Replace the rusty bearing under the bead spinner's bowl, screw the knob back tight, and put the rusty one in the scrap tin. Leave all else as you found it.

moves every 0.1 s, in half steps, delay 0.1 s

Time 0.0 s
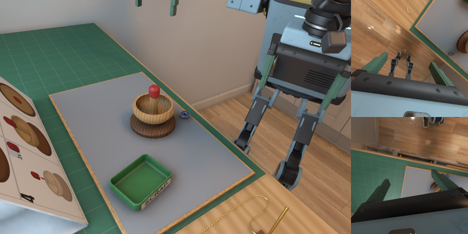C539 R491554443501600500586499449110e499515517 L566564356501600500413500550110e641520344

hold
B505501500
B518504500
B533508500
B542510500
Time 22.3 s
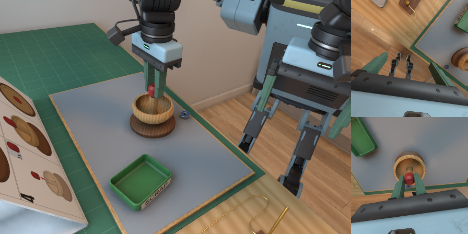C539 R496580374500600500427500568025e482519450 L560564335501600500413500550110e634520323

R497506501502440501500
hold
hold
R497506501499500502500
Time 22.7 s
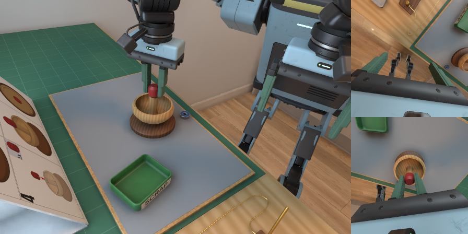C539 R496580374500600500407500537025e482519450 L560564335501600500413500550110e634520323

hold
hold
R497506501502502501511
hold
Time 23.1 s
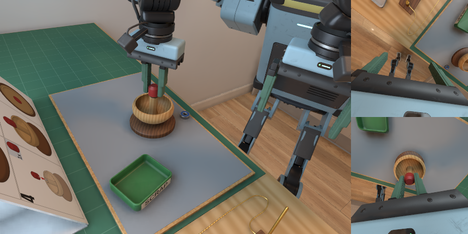C539 R495580374500600499407500536025e482520450 L560564335501600500413500550110e634520323

hold
hold
R503498499500508500500
R501498498500544500500
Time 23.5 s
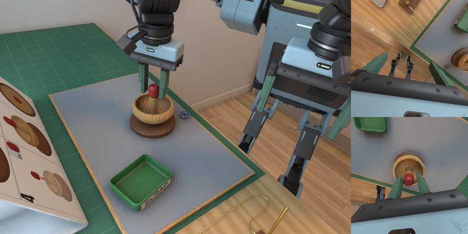C539 R495580374500600500407500537036e482520450 L560564335501600500413500550110e634520323

R500500500500584500500e502494501
R500500500500602500500
R500500500500604500500
R500498500498606499500e502494501
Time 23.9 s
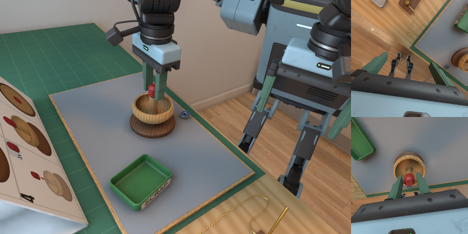C539 R495580374500600500447500585036e482518450 L560564335501600500413500550110e634520323

R500500500498606499500
R499500502500606500500
R500500500500606500500
R501500498500606500500e503492499
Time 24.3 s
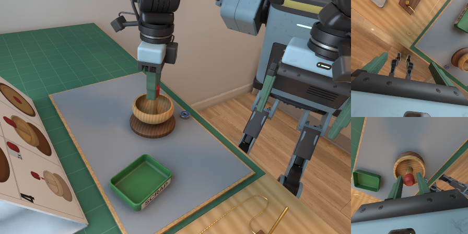C539 R495580374500600500525500597036e483516450 L560564335501600500413500550110e634520323

R500498500500606500500
R500498500500604500500
R500500500498604499500
R500500500498606499500e503494499
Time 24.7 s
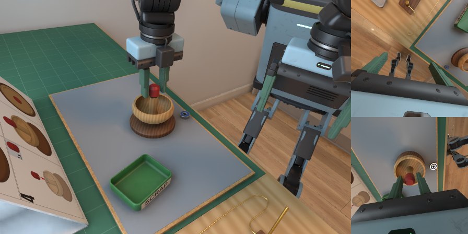C539 R495580374500600500587500550036e484513449 L560564335501600500413500550110e634520323

R502500501500606500500
R500500500501606498500
R500498500498604499500
R500500500498606499500
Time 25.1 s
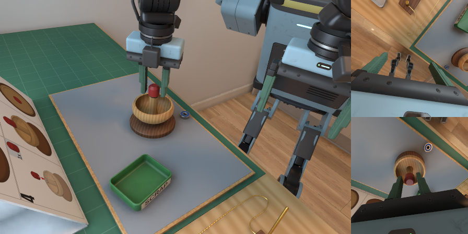C539 R495580374500600500596500471036e485511449 L560564335501600500413500550110e634520323

R500500500500606500500
R500498500500606500500e506488496
R501498498498606499500
R500500500498606499500
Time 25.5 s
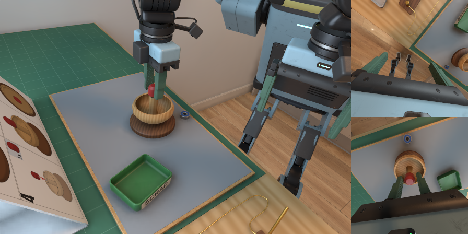C539 R495580374500600500554500416036e487507449 L560564335501600500413500550110e634520323

R500500500500606500500
R500500500500604500500
R500500500498604499500
R500500500498606499500
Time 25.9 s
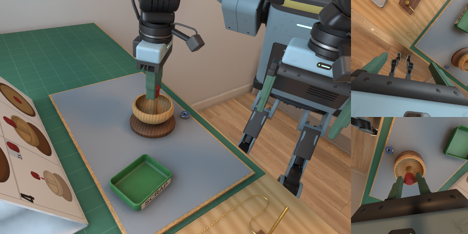C539 R495580374500600500467500405036e489503448 L560564335501600500413500550110e634520323

R502500501500598500500e511484496
R500498500500560500500
R500498500500520500500
R500500500
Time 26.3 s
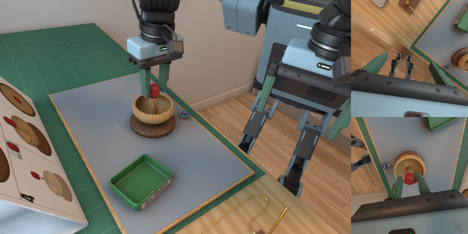C539 R495579374500600500421500438036e491500447 L560564335501600500413500550110e634520323

hold
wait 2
R500500500500500500464
hold
hold
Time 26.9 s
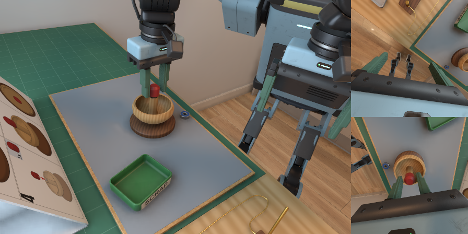C539 R495580374500600500421500438036e491500447 L560564335501600500413500550110e634520323

hold
hold
hold
R500500500500476500500
R500500500500434500500
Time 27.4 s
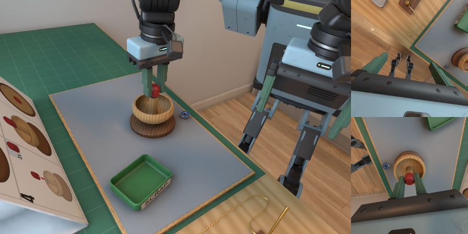C539 R495580374500600500421500438025e491500447 L560564335501600500413500550110e634520323

R500502500500404500500
R500502500500396500500
R499504502500394500500
R499504502502394501500
